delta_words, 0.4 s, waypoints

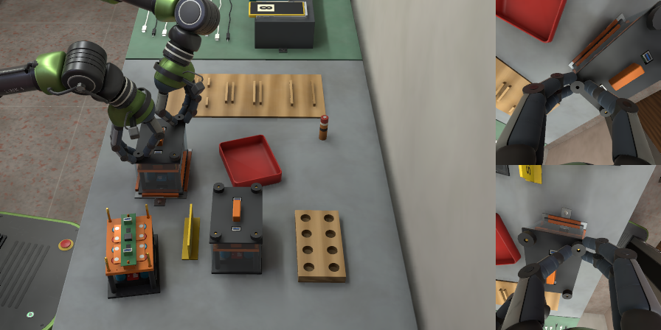R -229 886 978, 0 100 1, -96 0 -29, 12, tips 0 -17 145, 12 14 147, -12 11 146. L -154 886 1094, 1 100 0, -76 1 -65, 12, tips 0 16 145, 12 -11 146, -12 -14 147. Base. Camera 1004, 0 69 73, 100 0 0

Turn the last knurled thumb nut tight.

R left 1 ccw 34 open 9t500496500i500505500m500505500 L right 0 ccw 36 tipleft 1 open 9t500504500i500495500m500495500 B500500500
